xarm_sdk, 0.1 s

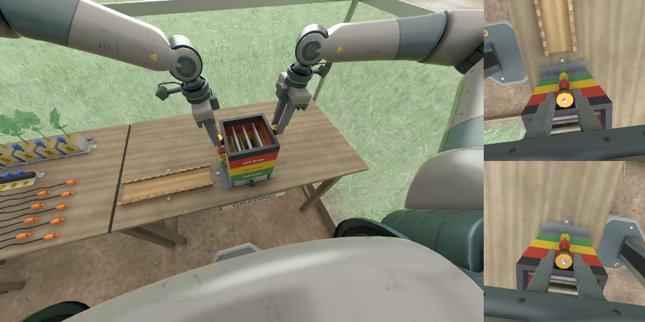R 521 -257 240, 0 14 -99, -100 0 0, 35. L 521 -28 241, 0 -14 -99, 100 0 0, 35. Base. Camera 125 -20 657, 55 -14 -82, -25 -97 0
right.set_servo_cartesian([520.8, -257.1, 239.7, -179.8, 8.1, -90.0])
right.set_gripper_position(230)
left.set_servo_cartesian([521.0, -27.9, 240.8, 180.0, 8.0, 89.9])
left.set_gripper_position(230)
base.move(0.0, 0.0, 0.0)

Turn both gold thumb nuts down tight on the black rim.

right.set_servo_cartesian([515.2, -272.9, 240.5, -179.8, 8.1, -90.0])
left.set_servo_cartesian([526.8, -11.4, 239.9, 180.0, 8.1, 89.9])
base.move(0.1, 0.0, 0.0)
